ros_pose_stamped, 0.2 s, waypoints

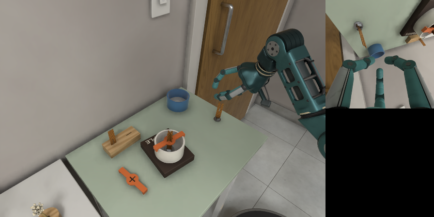R 438 -174 139, 72 8 -69, 53 59 62, 28, tips 0 -22 153, 19 11 152, -19 11 153. Camera 350 416 558, 34 -67 -66, -89 -46 1
pose: {position: {x: 0.4383, y: -0.1744, z: 0.1394}, orientation: {x: 0.403, y: 0.826, z: 0.212, w: 0.331}}
gripper: {position: 0.0277}
thumb: {thumb_x: 0.0000, thumb_y: -0.0222, thumb_z: 0.1526}
index: {index_x: 0.0192, index_y: 0.0111, index_z: 0.1521}
middle: {middle_x: -0.0191, middle_y: 0.0110, middle_z: 0.1527}

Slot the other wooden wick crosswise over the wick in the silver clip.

pose: {position: {x: 0.4700, y: -0.1401, z: 0.1420}, orientation: {x: 0.343, y: 0.856, z: 0.230, w: 0.312}}
gripper: {position: 0.0280}
thumb: {thumb_x: 0.0000, thumb_y: -0.0220, thumb_z: 0.1523}
index: {index_x: 0.0193, index_y: 0.0108, index_z: 0.1522}
middle: {middle_x: -0.0194, middle_y: 0.0112, middle_z: 0.1528}
